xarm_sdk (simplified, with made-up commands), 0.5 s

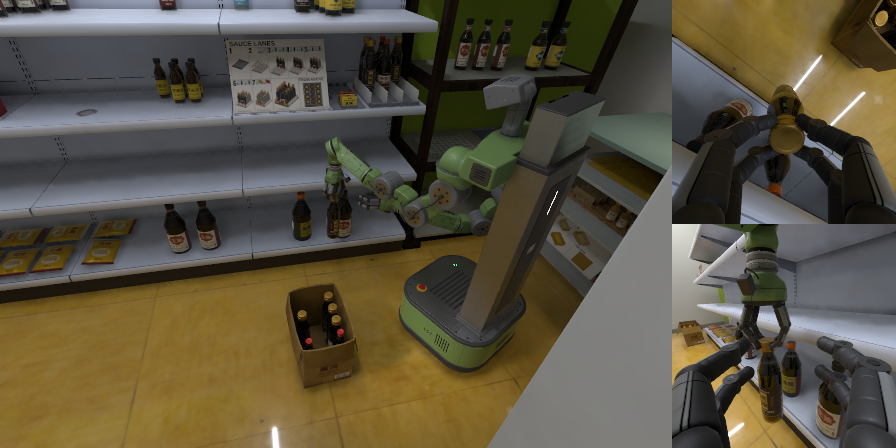R 523 174 583, 93 36 0, 36 -93 0, 73, tips 18 -45 147, 18 45 147, -18 45 146, -18 -44 146. L 643 262 547, 0 0 -100, -18 98 0, 18, tips 19 19 144, 18 -15 144, -18 -12 144, -18 17 144. Base. Camera -497 1189 1489, 61 -51 -60, -62 -78 3
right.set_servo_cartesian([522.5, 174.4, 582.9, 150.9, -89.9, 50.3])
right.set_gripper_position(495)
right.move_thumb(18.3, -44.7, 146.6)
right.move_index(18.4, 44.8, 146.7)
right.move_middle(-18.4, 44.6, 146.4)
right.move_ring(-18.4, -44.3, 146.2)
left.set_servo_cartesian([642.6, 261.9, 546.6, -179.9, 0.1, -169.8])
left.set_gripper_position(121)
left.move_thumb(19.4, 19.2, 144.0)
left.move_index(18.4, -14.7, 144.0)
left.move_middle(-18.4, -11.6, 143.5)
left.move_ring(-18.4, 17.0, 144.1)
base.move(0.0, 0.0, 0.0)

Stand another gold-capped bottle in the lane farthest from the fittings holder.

right.set_servo_cartesian([564.7, 225.9, 502.9, 139.4, -89.8, 64.3])
right.set_gripper_position(492)
right.move_thumb(18.3, -44.9, 146.6)
right.move_index(18.4, 44.5, 146.7)
right.move_middle(-18.4, 44.3, 146.4)
right.move_ring(-18.4, -44.6, 146.2)
left.set_servo_cartesian([642.6, 261.5, 549.5, -180.0, 0.1, -169.8])
left.set_gripper_position(22)
left.move_thumb(18.4, -8.4, 130.2)
left.move_index(20.4, 25.3, 116.1)
left.move_middle(-16.4, 23.4, 120.4)
left.move_ring(-16.4, -22.0, 119.1)
